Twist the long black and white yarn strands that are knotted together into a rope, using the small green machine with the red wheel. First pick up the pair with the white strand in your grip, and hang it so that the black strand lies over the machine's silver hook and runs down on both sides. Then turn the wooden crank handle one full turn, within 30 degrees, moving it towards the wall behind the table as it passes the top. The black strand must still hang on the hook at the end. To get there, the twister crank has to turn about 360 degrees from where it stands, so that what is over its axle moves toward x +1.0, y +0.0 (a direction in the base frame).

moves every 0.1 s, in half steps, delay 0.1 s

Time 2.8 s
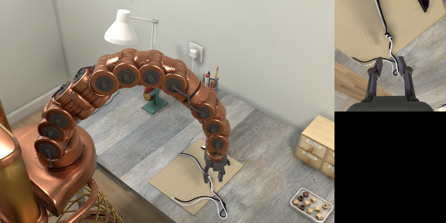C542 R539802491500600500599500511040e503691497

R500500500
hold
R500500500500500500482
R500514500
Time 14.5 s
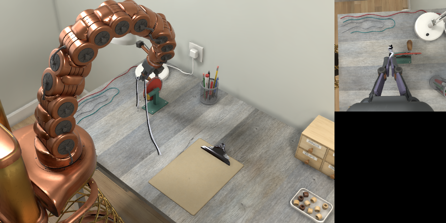C542 R475769598463586534568500574004e473671546

R539538470496500497500
R539536467494500492500
R539532463492500488500
R540534460488500486500
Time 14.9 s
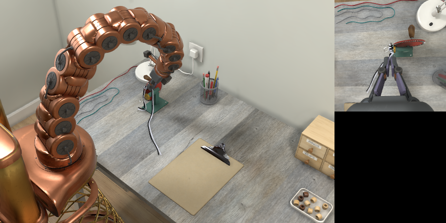C542 R483777591465588532568500574004e479675544

R535544463485500483500
R528556466481500480500
R517566471480500477500
R511568477480500477500
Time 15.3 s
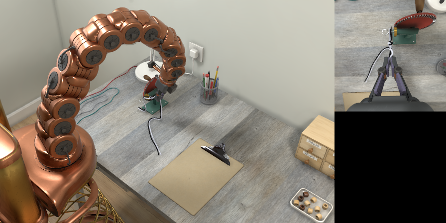C542 R490787584476595521568501574004e478679549

R496568488480500477500
R487566500481500476500
R473560509482500478500
R468550512484500481500
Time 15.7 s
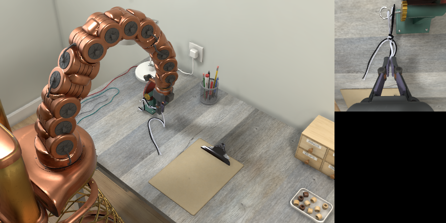C542 R488801582491599508568500574004e470686564

R475534512488500486500
R484520508494500492500
hold
R498502501499500498500
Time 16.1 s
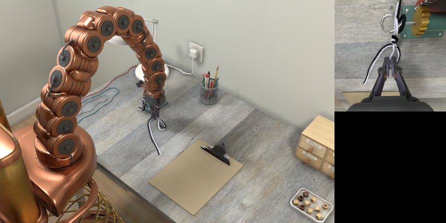C542 R484808584500600500568500574004e463690573

hold
hold
hold
hold
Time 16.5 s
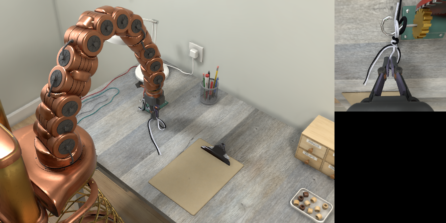C542 R484808584500600500568500574004e462690573

hold
hold
hold
hold
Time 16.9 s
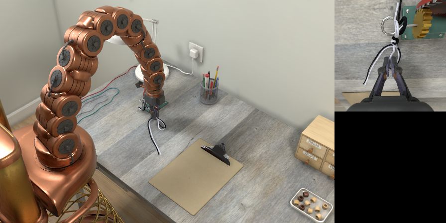C542 R484808584500600500568500574004e462690573

R500500500500500500516
hold
hold
hold
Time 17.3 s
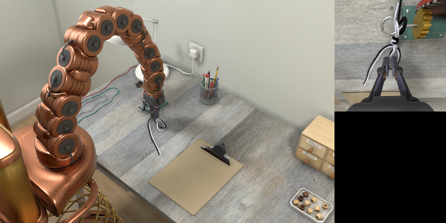C542 R484808584500600500568500574013e462690573

hold
R500488500
R500470500
R500448504504500498500
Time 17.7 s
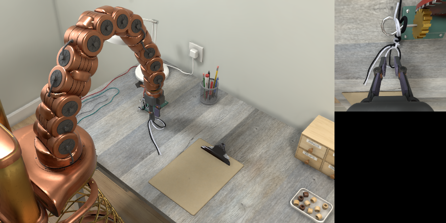C542 R484806584500600500568500574020e461688572

R496432511507500496504
R487428522514498493500
R479434535523498488500
R474442546530498485500
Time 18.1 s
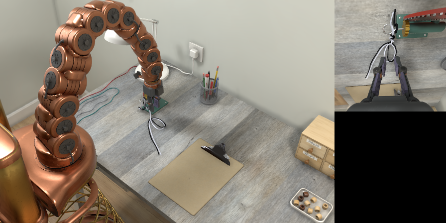C542 R482792587505600508567491574024e453676565

R473450558537498480500
R468460561537500475500
R468470563535502471516
R468480563528506466500
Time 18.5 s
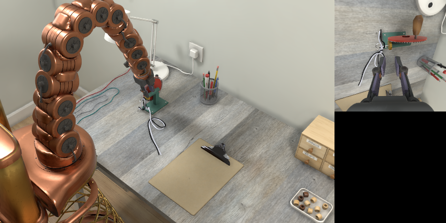C542 R476783599520592532563462568024e445671557

R472492561522512463500
R471502559515516459500e377536585
R474504560514518457500
R478504555513518458500
